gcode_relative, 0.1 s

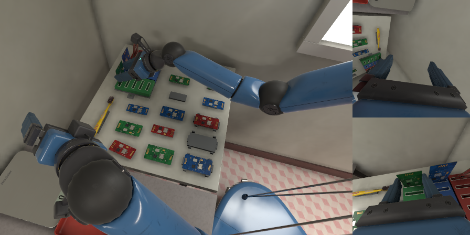R 801 -109 71, 77 26 -58, 32 -95 0, 55. L 653 217 266, 85 -21 -48, 53 44 73, 94. Base. Camera 363 282 653, 25 -48 -84, -84 -54 6

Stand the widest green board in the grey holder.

T1 G91 G1 X-0.4 Y-0.1 Z-0.4 A0.0 B0.0 C0.0 S70.0
